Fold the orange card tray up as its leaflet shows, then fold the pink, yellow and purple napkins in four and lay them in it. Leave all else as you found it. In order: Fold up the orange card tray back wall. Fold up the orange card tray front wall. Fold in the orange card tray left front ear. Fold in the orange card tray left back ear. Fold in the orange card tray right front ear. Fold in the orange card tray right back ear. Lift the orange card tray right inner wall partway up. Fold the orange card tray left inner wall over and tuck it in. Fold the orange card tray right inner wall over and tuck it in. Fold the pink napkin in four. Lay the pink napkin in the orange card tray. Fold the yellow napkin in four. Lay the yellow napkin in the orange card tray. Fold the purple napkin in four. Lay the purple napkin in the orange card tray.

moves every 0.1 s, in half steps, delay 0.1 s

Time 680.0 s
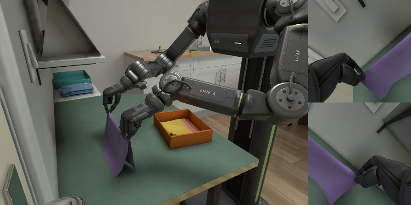C522 R459578423472595487414469459000t512534604i514545605m506538553r492536547l482535543e519549510 L484578373472595486586531541000t514466603i514455604m505463552r492464547l482465542e587549359

R562470528497500507500 L560468528
R566478529 L564478530
R566486531 L566486529
R566490531 L566492531e540504495
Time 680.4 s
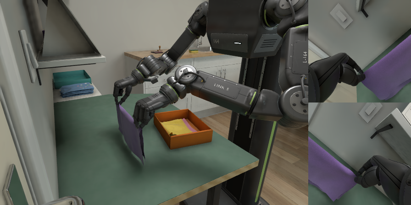C522 R469572428467593485416464460000t512534604i514545605m506538553r492536547l482535543e523551517 L494572377467593485584536540000t514466603i514455604m505463552r492464547l482465542e594551358

R566494531 L568496531e540504495
R568500531 L568498533e542504497
R566504531500500500500 L566502531
R557504527e523502531 L555504527500500500500e541514513
